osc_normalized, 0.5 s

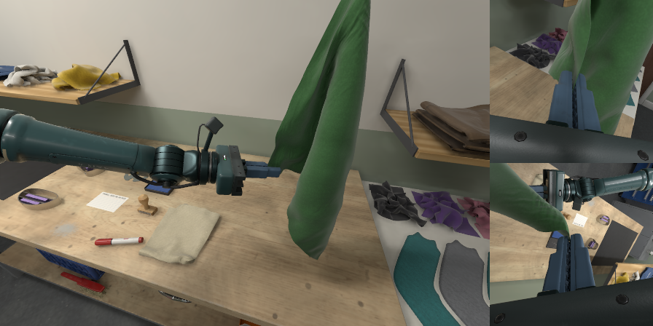R 452 -144 1258, -8 64 -77, -42 68 61, 2. L 457 -60 950, 16 -97 -17, -99 -16 0, 2. Base. Head 0 34. Camera 118 0 1201, 83 0 -56, 0 -100 0

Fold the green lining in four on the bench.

[-0.052, -0.069, -0.046, -0.032, 0.046, -0.297, 1.00, -0.017, 0.025, 0.028, 0.161, 0.063, 0.281, 1.00, 0.000, 0.000, 0.000, 0.000, 0.000]
